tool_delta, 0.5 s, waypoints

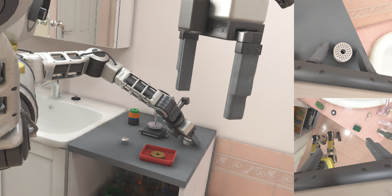R 86 89 368, 0 100 0, 36 0 -93, 110. L 212 435 1035, 57 71 41, 59 0 -81, 69. Base. Camera 453, 3 27 96, 99 -11 0

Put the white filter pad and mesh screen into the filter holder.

L500500500500500500471 B500500500
